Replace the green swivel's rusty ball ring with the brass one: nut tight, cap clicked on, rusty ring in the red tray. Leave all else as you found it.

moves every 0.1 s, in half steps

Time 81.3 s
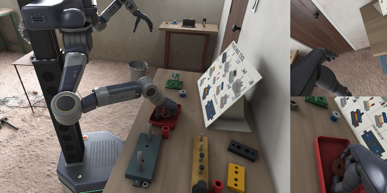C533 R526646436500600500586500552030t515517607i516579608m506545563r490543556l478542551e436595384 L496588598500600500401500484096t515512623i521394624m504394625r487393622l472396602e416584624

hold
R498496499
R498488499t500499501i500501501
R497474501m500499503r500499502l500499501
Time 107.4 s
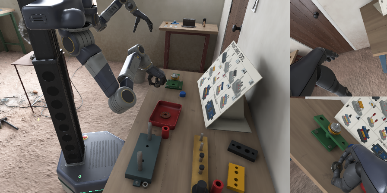C533 R519637493500600500600500503008t519530607i518562608m506544566r490540559l479539553e479609418 L496588599500600500401500484096t515512623i521394624m504394625r487393622l472396602e416584624

R519432510500464500500
R529438518500464500500
R538450527500464500500m500501498r500501499l500501499
R548464533502464501500
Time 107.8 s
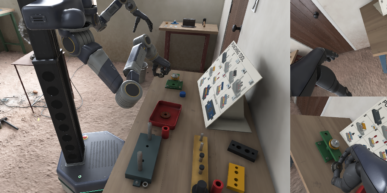C533 R525622498500600499594500534008t519530607i518562608m506544563r490541557l478541552e486601417 L496588598500600500401500484096t515512623i521394624m504394625r487393622l472396602e416584624

R555478536502466501500e532464512
R557490537500466500500r499501499e529468513
R556500539501464498500e525476520
R556506539503464499500
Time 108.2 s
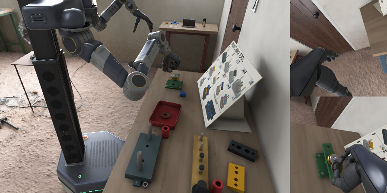C533 R538620506500600499581501558008t519530607i518562608m506545562r490542556l478541551e493594420 L496588599500600500401500484096t515512623i521394624m504394625r487393622l472396602e416584624

R548514530500466500500
R534520521501468498500
R517522511501480498500
R502520501
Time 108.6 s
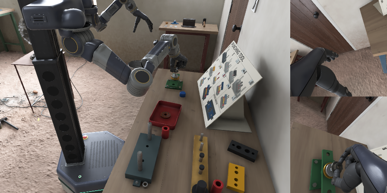C533 R546623512500600500567501575008t519530607i518562608m506545562r490542556l478541551e495592424 L496588599500600500401500484096t515512623i521394624m504394625r487393622l472396602e416584624

R496512498
hold
hold
R500502496
